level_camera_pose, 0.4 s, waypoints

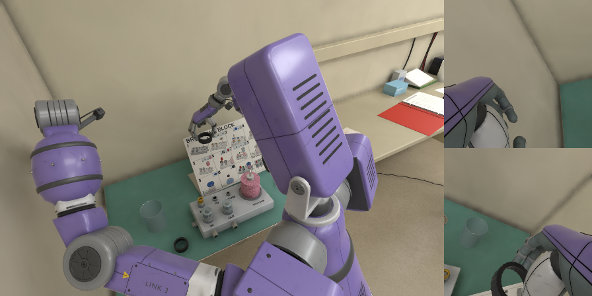R -110 568 827, 0 100 1, -99 1 -10, 52, tips 15 12 124, 24 79 125, 6 78 125, -10 42 56. L -427 425 509, 0 100 1, 82 0 -57, 12, tips 17 -28 106, 17 -66 108, 6 -43 74, -10 -41 66. Base. Camera 910, -4 61 79, 100 7 0
R473642457500600501401501490052t500500500i500500500m500500500r500500500 L393606377500600501582500443012t500500500i500500500m500500500r500500500 B500500500

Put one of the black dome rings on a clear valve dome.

R483669436500600500403500476037t501514498i499493499m500492498 Lt500501500i500501500r500500499 B500499500
